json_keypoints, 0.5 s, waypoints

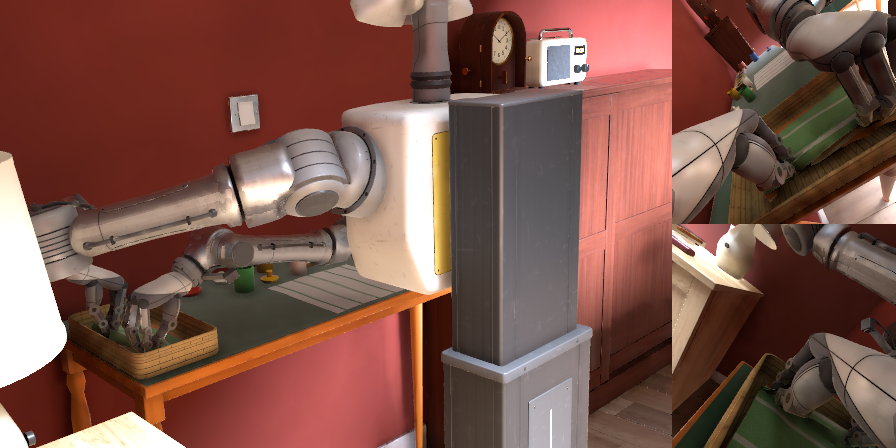R 461 336 36, -1 34 -94, 0 94 34, 0, tips 17 39 134, 24 51 135, 6 51 135, -12 52 131. L 613 329 35, 0 0 -100, 0 100 0, 0, tips 17 -42 133, 26 -52 135, 8 -51 135, -12 -52 131. Base. Camera -801 976 596, 73 -64 -24, -67 -74 -4
{"right": {"points": [461.5, 295.3, 148.8, 460.8, 326.7, 32.5, 460.8, 345.5, 39.3], "thumb": [16.6, 38.7, 133.6], "index": [24.2, 50.7, 134.5], "middle": [6.4, 50.9, 135.0], "ring": [-11.7, 52.2, 131.5]}, "left": {"points": [612.8, 329.6, 155.5, 612.6, 339.5, 35.5, 612.6, 319.5, 35.5], "thumb": [17.3, -42.3, 133.2], "index": [26.2, -52.3, 135.2], "middle": [7.9, -50.6, 134.9], "ring": [-11.6, -52.5, 131.1]}, "base": [0.0, 0.0, 0.000]}

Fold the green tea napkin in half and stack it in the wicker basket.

{"right": {"points": [462.0, 295.8, 148.0, 461.4, 317.5, 28.3, 461.3, 355.7, 42.1], "thumb": [15.4, 32.5, 134.6], "index": [25.0, 69.2, 135.4], "middle": [6.4, 68.4, 135.7], "ring": [-11.6, 67.9, 131.4]}, "left": {"points": [613.2, 329.5, 155.2, 612.8, 350.1, 35.2, 612.7, 308.4, 35.2], "thumb": [15.5, -31.8, 134.6], "index": [24.4, -69.4, 135.0], "middle": [6.4, -69.4, 135.4], "ring": [-11.6, -68.4, 131.6]}}
